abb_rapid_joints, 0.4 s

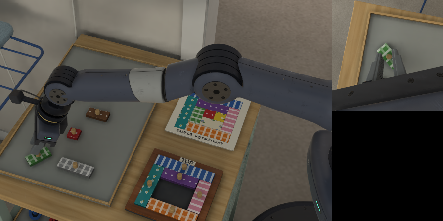R joints 9 84 16 8 56 -20, 835 -95 57, 43 5 -90, 14 -99 1, 20. Torso joints 538. Base. Camera 542 641 1060, -2 -64 -77, -100 2 1
MoveAbsJ [9.0,83.7,15.7,8.4,55.9,-20.1], vmax, fine, tool0;
g_MoveTo 19.6;
Set_torso [538.0];
Set_base [0.0,0.0,0.0];

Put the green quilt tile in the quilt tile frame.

MoveAbsJ [8.9,85.6,15.1,8.6,54.5,-20.3], vmax, fine, tool0;
Set_base [0.0,-0.1,0.0];
